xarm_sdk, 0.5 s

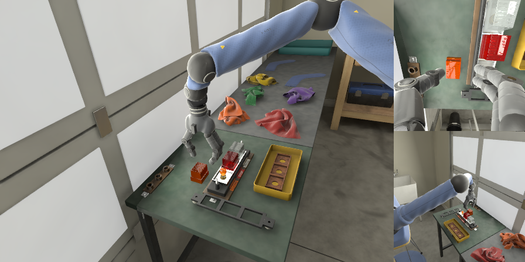R 823 -87 910, -2 0 -100, -99 -11 2, 64, tips 0 -44 176, 15 42 178, -15 43 178. Base. Camera 373 522 1465, 53 -68 -51, -82 -57 -9
arm.set_servo_cartesian([823.2, -86.9, 909.8, 178.8, -0.1, -83.9])
arm.set_gripper_position(358)
arm.move_thumb(0.0, -44.1, 176.5)
arm.move_index(15.2, 42.5, 177.9)
arm.move_middle(-15.2, 42.7, 178.3)
base.move(0.0, 0.0, 0.0)

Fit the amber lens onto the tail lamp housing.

arm.set_servo_cartesian([838.2, -73.3, 884.4, 179.5, 0.0, -83.9])
arm.set_gripper_position(361)
arm.move_thumb(0.0, -44.7, 176.5)
arm.move_middle(-15.2, 43.1, 178.4)
